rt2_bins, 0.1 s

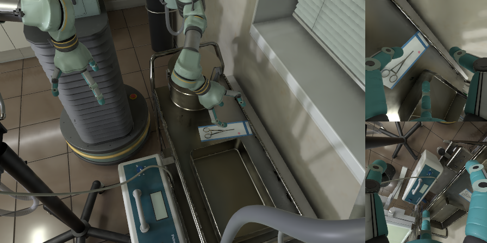R 539 45 1016, 0 0 -100, 0 100 0, 142, tips 0 -82 147, 71 41 147, -71 41 147. L 633 488 852, 17 61 -77, 19 75 63, 91, tips 0 54 147, 46 -27 147, -46 -27 147. Camera 1171 157 1612, -57 17 -80, 29 96 0

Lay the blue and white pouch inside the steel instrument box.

0 128 128 128 128 128 128 0 128 128 128 128 128 128 128 128 128 128 128 125 127 128 134 91 128 128 128 128 128 128 128 128 128
